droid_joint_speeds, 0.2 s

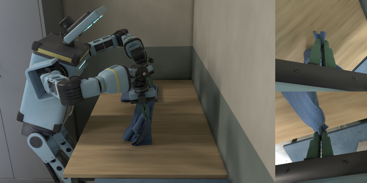R joints 124 63 -97 102 92 -87 -50, 508 -367 252, 15 1 -99, 99 -2 15, 5. L joints 128 22 -104 101 84 -70 -63, 536 48 250, 37 -9 -92, 55 -78 30, 5. Torso joints 458. Base. Camera 529 -1630 831, -4 94 -34, 100 3 -3

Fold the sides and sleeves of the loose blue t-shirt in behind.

[0.15, 0.07, 0.12, 0.17, 0.03, -0.13, 0.11, 1.00, 0.22, 0.22, 0.06, 0.23, 0.13, -0.13, 0.35, 1.00, -0.006, 0.000, 0.000, 0.00]
